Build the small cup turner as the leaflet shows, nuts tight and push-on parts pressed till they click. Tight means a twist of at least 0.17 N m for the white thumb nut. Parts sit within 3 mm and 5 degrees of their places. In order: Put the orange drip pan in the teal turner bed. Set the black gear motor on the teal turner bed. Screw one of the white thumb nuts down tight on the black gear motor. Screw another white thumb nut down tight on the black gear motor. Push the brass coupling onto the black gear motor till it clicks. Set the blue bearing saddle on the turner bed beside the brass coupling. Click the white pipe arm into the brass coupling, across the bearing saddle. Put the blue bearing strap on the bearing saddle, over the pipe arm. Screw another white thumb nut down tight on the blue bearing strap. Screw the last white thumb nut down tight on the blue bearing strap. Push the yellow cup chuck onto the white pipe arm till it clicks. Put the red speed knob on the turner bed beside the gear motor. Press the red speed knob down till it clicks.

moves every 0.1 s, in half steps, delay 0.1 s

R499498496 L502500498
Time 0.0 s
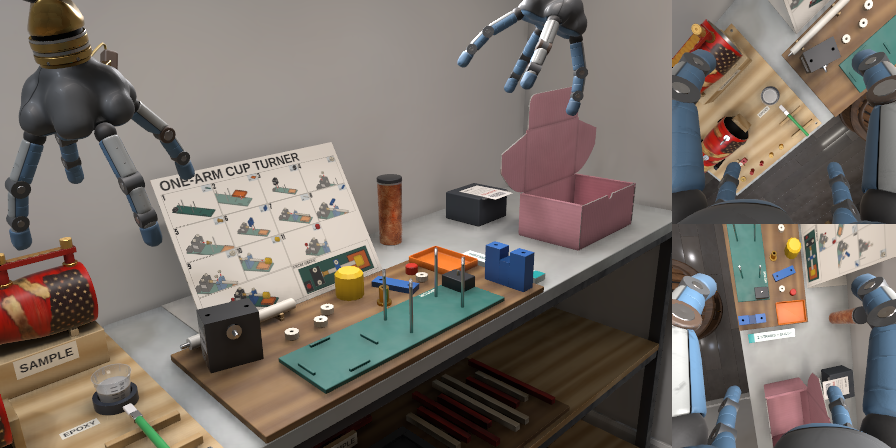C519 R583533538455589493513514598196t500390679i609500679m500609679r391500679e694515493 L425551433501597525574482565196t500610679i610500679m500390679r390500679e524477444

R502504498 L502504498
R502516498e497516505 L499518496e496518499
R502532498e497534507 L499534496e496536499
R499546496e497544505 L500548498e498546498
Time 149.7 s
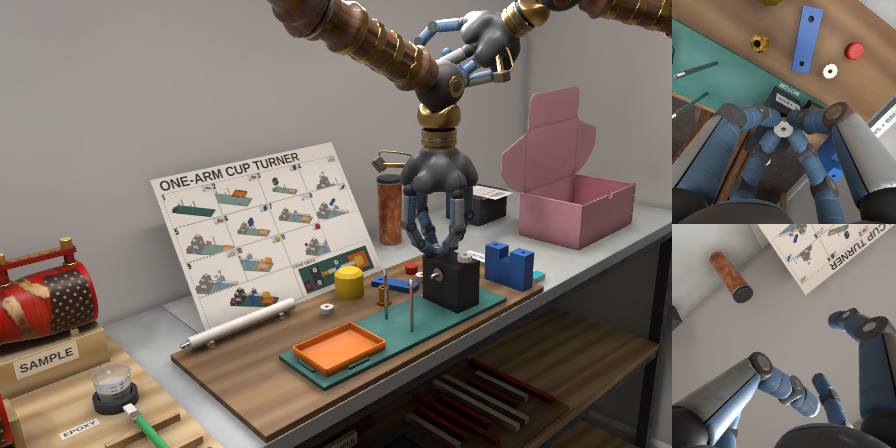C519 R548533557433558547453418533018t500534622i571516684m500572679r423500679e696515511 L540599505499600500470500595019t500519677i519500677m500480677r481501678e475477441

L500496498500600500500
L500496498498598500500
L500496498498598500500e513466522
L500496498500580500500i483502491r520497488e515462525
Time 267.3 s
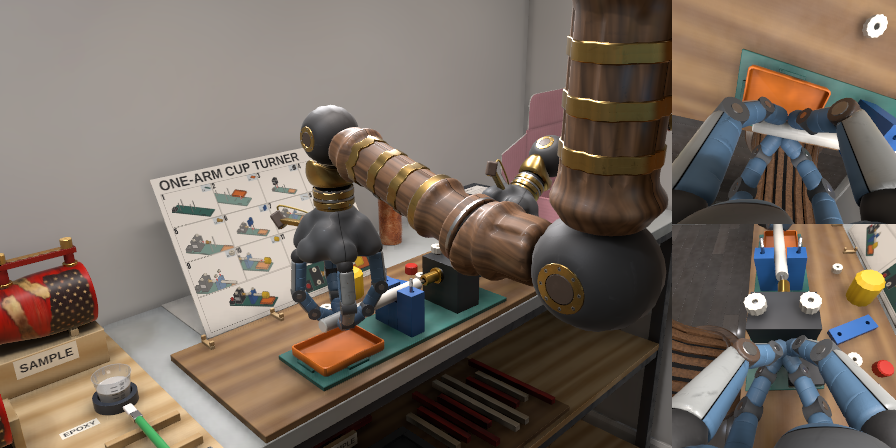C519 R555610506435558451490558581000t500494678i509503679m498509678r488500678e688521510 L496609457501600501481500598017t500520673i518510673m499483673r485491672e556556374

Rt500509494i484497490m503485490r515502491 Lt497470476
Rt500503498i494497496m502494496r506502497 Lt497470476
Rt500501499i496497498m502497498r503503499 Lt497470476
Ri496497497r503503498 Lt497470476
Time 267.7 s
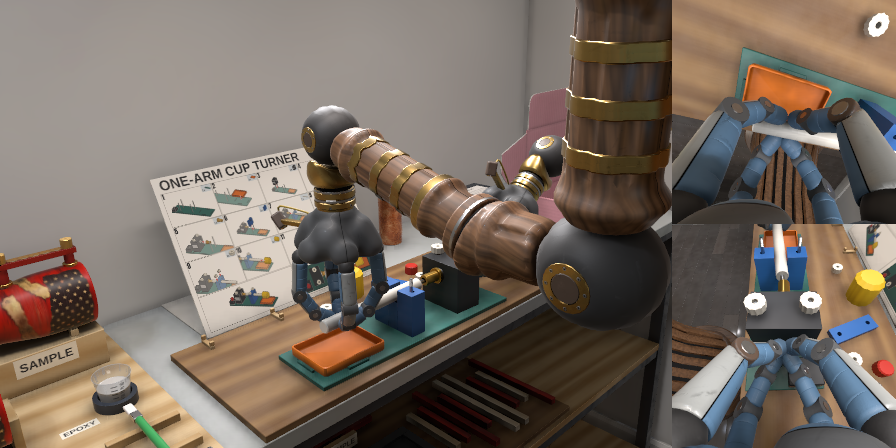C519 R555610506435558451490558581000t500492678i511503680m498511679r486501680e688521510 L496609457500600501481500598017t500520673i518510673m499483673r485491672e556556374

Rt500502498 L505498497t497470476
R497498496 Lt497470475r531529473
L508500498t497470475
Rr504502498 L508500500t498470475
Rt500498500i501498500m501500500r500502500 L508500500t498470476
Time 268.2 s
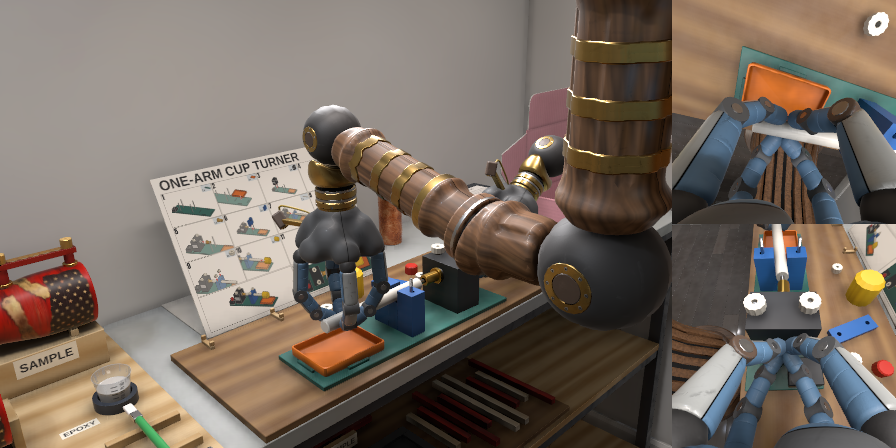C519 R554610506435558451490558581000t500491678i512502679m498511679r486501679e688521510 L497609458500600500480500598018t500520673i518509673m499483673r485491672e557556374

Rt500499500i500498500 L506500501t498470476
Rt500499500 L506500501t498470476
Rm501498500r502501500 Lt498470476
Rt500500501i498498501m501497500r503500500 Lt498470476r531529474
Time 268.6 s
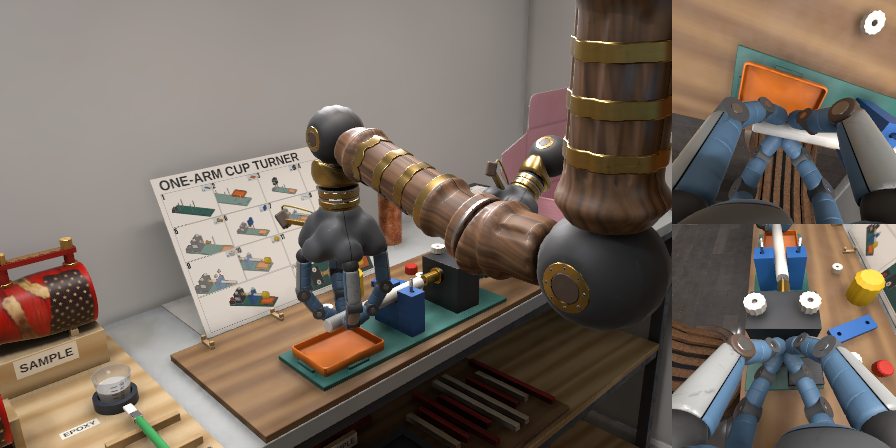C519 R554610507435558451491558581003t500490678i512502679m498513679r485501680e688521510 L498609458500600500480500598018t500520673i518510673m499483673r485491671e556556374

Ri497498500m501496499r504500499 Lt498470476
Rt500497501i502498500m501495499r506500499 Lt498470476
Ri502498499r506500499 L502498500500504500500t498470475
Rt500504497i491498495m501491494r510500494 L498498502500508500500t498470475
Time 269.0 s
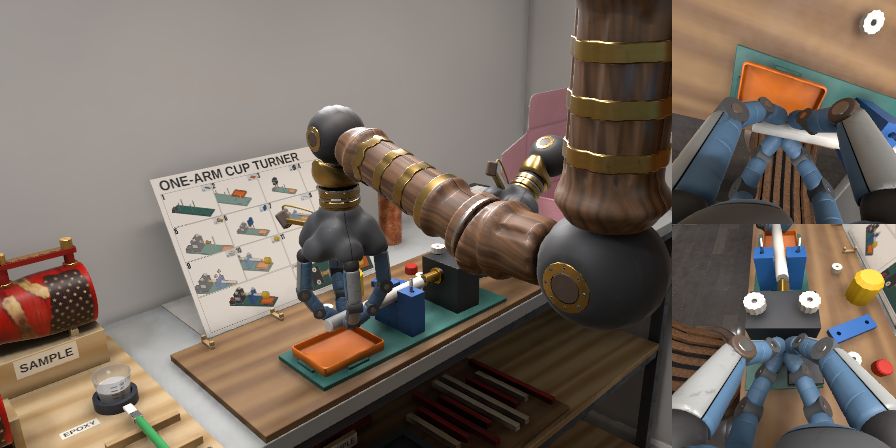C519 R555610507435558451491558581003t500490678i512502680m499512680r486501681e688521510 L498609458500600500480500598018t500520673i518510673m499483673r485491672e556556374

Rt500520487i468499478m500469476r531500476 L496500503500510500500t498470476
Rt500533474i452499457m500453455r547500455 L497500505500508500500t498470476
Rt500536469i448500447m500449446r551501446 L497498505502508500500t498470476
Rt500535470i449499448m501450448r551500448 L497498505502510500500t498470475
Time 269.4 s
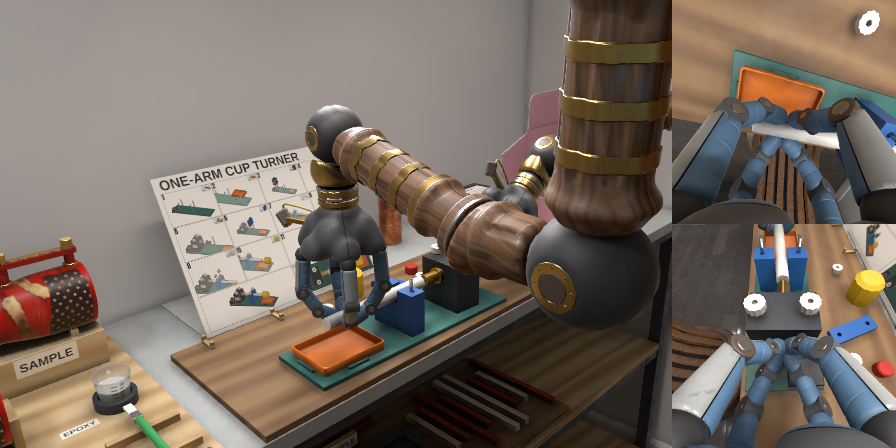C519 R554610506435558451490558581000t500492676i509501678m499508678r490500678e688521510 L497609460500600500484500599018t500520673i518509673m499483673r485491672e553556373

Rt500535471i448499448m501449448 Lt498470475
Lt498470475
Lt498470475m517540462
Lt498470475
Rt500530475i453499455m500454455r546500455 Lt498470475
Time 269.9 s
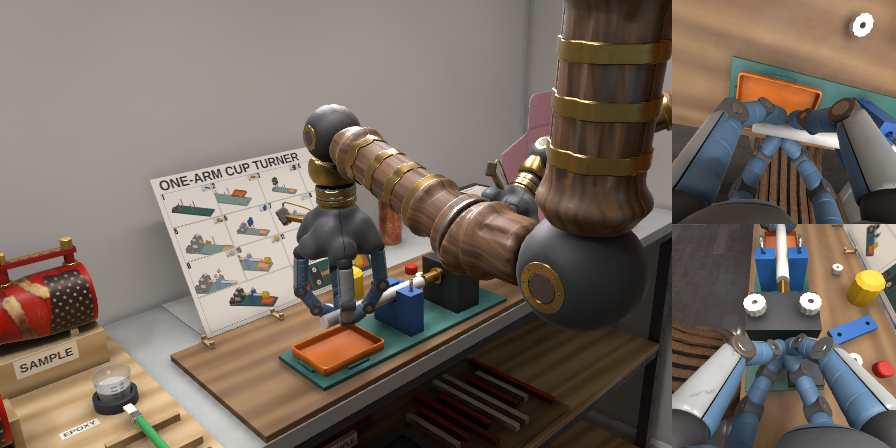C519 R554610506435558451490558581000t500493676i509501678m499509678r490500678e688521510 L496609461500600501487499599018t500520673i518509673m498483673r485491672e552556373

Rt500525480i459498464m500460464r540499464 L502498500t498469475
Rt500520485i466499473m499466473r534499473 L504498501t498469475
Rt500515489i473499480m499474480r526498480 L507500503t498470475
Rt500509493i482500487m498482487r518498487 L509500504t498470475
Rt500503497i490500494m498491493r510498493 L509498504t498470475
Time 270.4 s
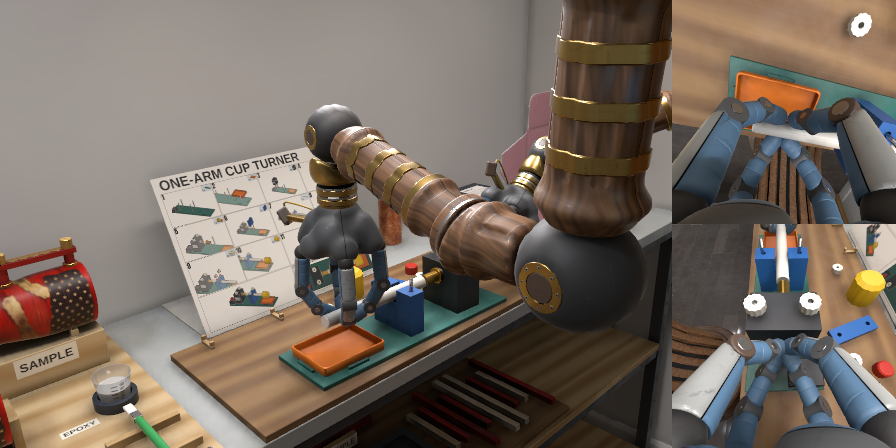C519 R554610506435558451490558581000t500491676i510501678m499509678r489499678e688521510 L497609461500600501487499599018t500520673i518509673m499483673r485491672e551556373

Rt500498500i498501499m498499499r502498498 L509498504t498470475
R497498495i498501499r502498498 L509500504t498469475
R494498491t500510494i483501489m499483489r518499488e493498507 L513500505t498470475
R491498488t500522486i467500475m501467474r534500474 L518500507t498470475
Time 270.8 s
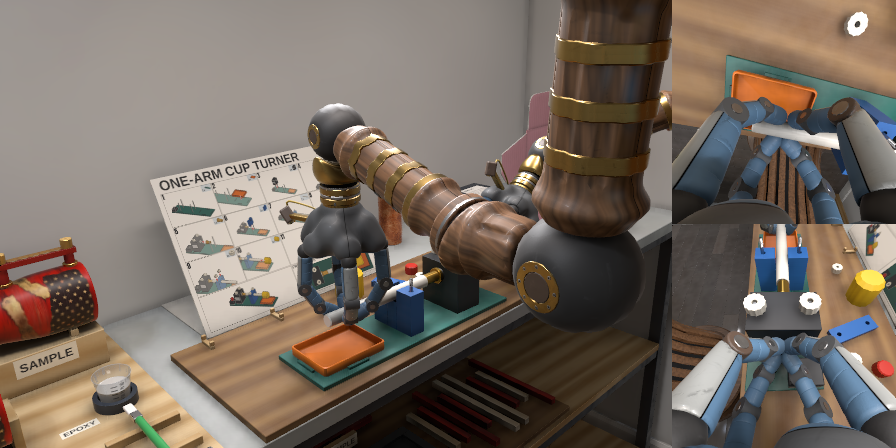C519 R554610506435558451491558581000t500490676i510501678m497510678r487498678e688521511 L498609462500600501486499599018t500520673i518509673m499483673r485490671e551556373

R489500486t500531476i454499457m501454456r547500457 L522500510t498470475
R487500484t500533472i451498450m502450449r551500450 L525500513t500474481i461491467m501539467r536510469
R486500480t500532473m502450450 L530500514
R483500479i451497451 L534500517
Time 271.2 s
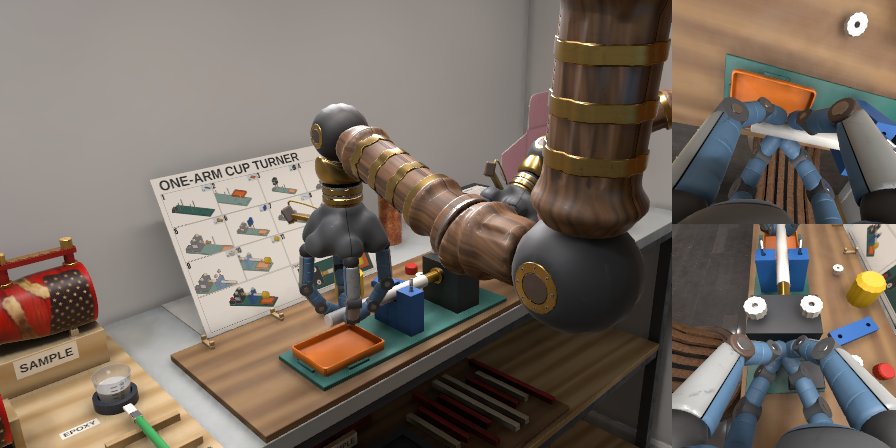C519 R554610505435558452491557581000t500494674i508504676m496509677r489499677e688520511 L498609462499600500485500599018t500519672i514511671m499481673r486488671e551556373

R481500477t500531474m503450450 L537500519
R479502478r551500450 L539500519t500475482i466489471r534512471
R479502478m504449450
Rt500531475r552501450
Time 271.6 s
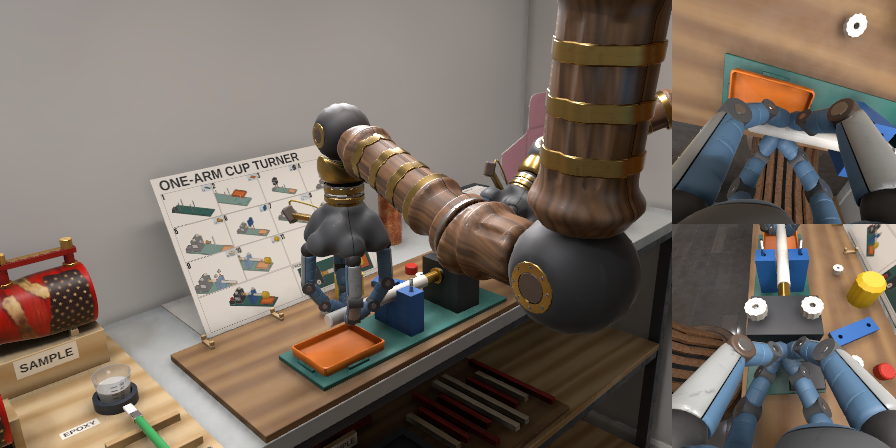C519 R554609505435558452491557582000t500496673i507506676m496510677r489500678e688520511 L499609463499600500484500599018t500518672i513511670m501480673r488487670e550556373

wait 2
R482502483i451494451 L529500512
R487502486m504448448 L522500510
R490502492 L517500505
R495502495 L511498502
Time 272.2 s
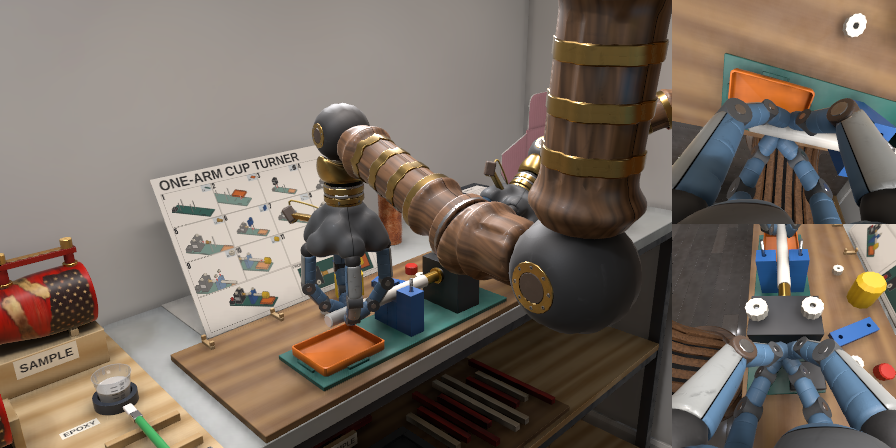C519 R554609505435558452491557581000t500496674i508506676m496510678r489500678e688520511 L499609463499600500485500599019t500518672i513511670m500480673r488487670e550556373

R498502498 L504498497
R500500500t500531473m504448449 L499498494
R502498500t500532473 L497498495
hold
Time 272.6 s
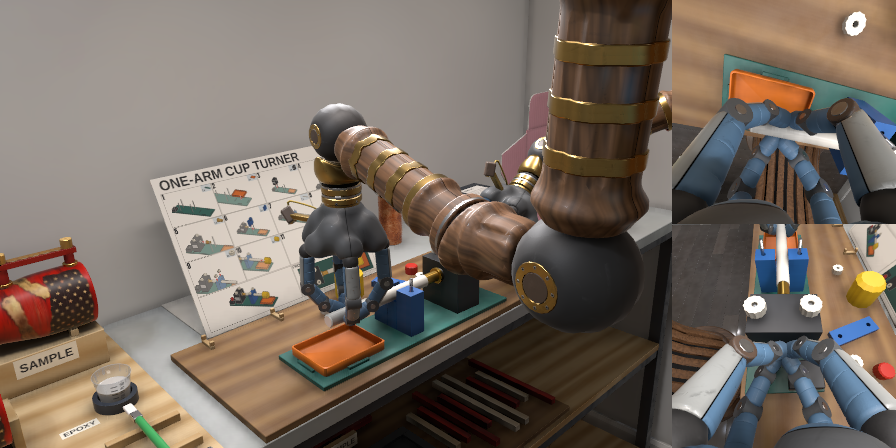C519 R554610506435558451490558581000t500495675i508504677m496509678r489499678e688521511 L498609462500600501486499599018t500519673i512512670m499481673r487488670e551556374

Rm504449448
Rr552501448
hold
Rt500531474i452495452m504451451r550501451
R504500499t500526479i457495461m505456460r545500460 Lt500485490i481495486m501525484r521505485
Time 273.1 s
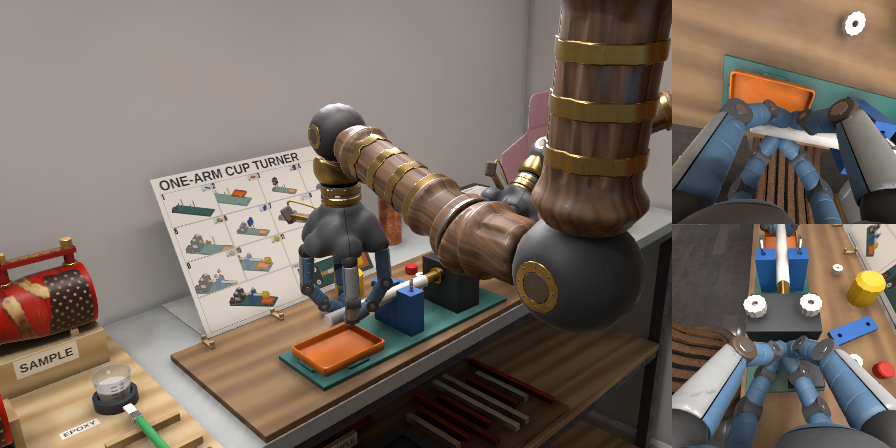C519 R554610506435558451490558581000t500494675i508504677m496509678r489499678e688521511 L498609462500600501487499599018t500519673i512512670m499481673r487488670e551556373

R509498504t500521483i464495469m505463468r539500468 Lt500499499i498499499m500503499r502501499
R517490511t500516488i471494477m506470476r531500476 L499494496t500501500i501500500m500499500r499500500
R522474516t500511492i479494485m506478484r523501484 L500484498t500501500i501499500m500499500r499500500
R522450516500500498500t500505496i487494491m506487491r515501491e524466519 L498466500t500501499i501499499m500499499r499500499
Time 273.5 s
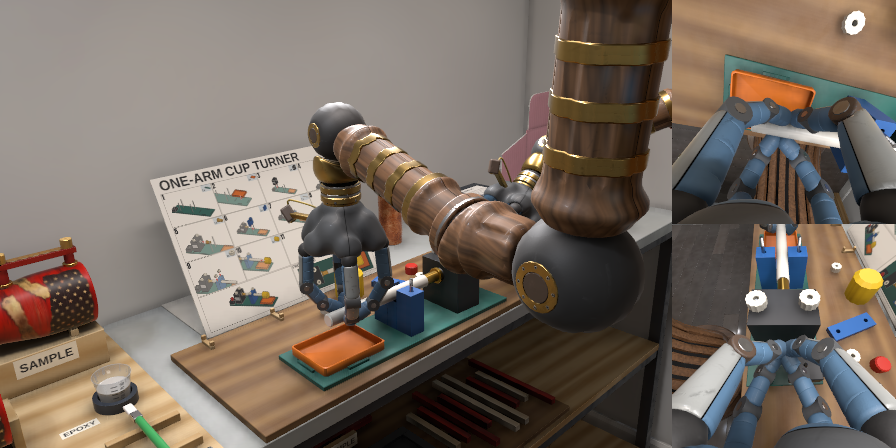C519 R557608508434558451491558581000t500493676i509503677m497509678r488498678e689520510 L498608462500600501487499599023t500522674i514513671m499479674r485488671e551556373

R517424515497500496500t500499500i496494497m506496497r506502497e525448534 L492442502504502501500t500501499i501499499m500499499r499501499
R497414515496502489500t500498500i499495498m505499498r502502498e507438552 L481424506509504504500t500508502i512496503m500492501r488504503
R464424516491504477500t500499500i498495498r502502498e463434579 L464414512514506507500t500510504i516494506m501489504r484503506
R432454518487506468500m503499499e417458581 L448408517518508509500t500510504i516491506m501489504r485508506
